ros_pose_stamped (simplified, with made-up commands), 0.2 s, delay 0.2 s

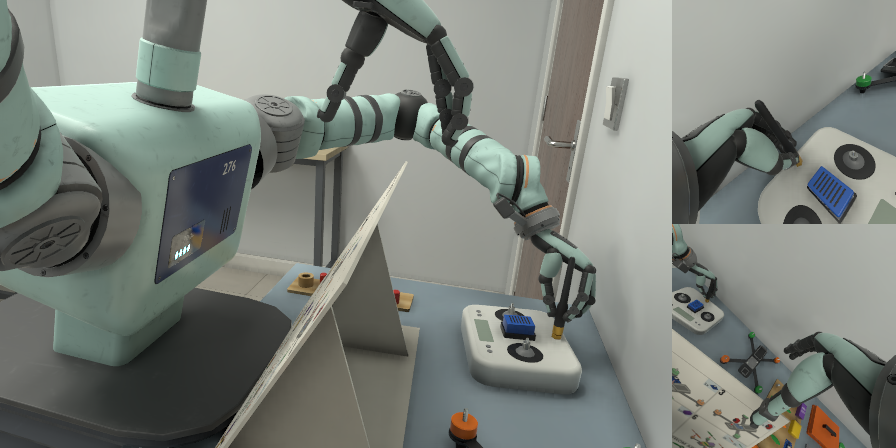R 358 -112 357, -8 0 -100, 100 0 -8, 81, tips 13 -10 103, 18 89 104, 3 90 105. L 568 184 76, -7 -36 -93, -99 17 1, 7, tips 13 -30 104, 21 -49 106, 5 -49 106. Base. Camera 428 -504 402, -25 91 -32, 96 28 4
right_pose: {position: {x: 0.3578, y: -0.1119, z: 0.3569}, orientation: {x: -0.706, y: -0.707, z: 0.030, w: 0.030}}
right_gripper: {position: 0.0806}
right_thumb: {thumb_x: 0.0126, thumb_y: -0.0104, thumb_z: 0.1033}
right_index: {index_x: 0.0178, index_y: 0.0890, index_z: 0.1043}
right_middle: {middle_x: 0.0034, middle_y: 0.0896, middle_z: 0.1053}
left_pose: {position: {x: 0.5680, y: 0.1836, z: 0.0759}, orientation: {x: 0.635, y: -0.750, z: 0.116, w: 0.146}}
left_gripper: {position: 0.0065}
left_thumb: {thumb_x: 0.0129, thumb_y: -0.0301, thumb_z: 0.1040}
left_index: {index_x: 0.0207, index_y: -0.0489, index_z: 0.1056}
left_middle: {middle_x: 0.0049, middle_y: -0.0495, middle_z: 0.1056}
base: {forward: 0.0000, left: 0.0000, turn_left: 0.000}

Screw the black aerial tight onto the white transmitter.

right_pose: {position: {x: 0.3578, y: -0.1123, z: 0.3570}, orientation: {x: -0.706, y: -0.707, z: 0.029, w: 0.031}}
left_pose: {position: {x: 0.5701, y: 0.1825, z: 0.0753}, orientation: {x: 0.337, y: -0.923, z: 0.062, w: 0.178}}
left_gripper: {position: 0.0000}
left_thumb: {thumb_x: 0.0142, thumb_y: -0.0411, thumb_z: 0.0998}
left_index: {index_x: 0.0189, index_y: -0.0422, index_z: 0.1030}
left_middle: {middle_x: 0.0045, middle_y: -0.0416, middle_z: 0.1023}
base: {forward: -0.0001, left: 0.0000, turn_left: 0.000}
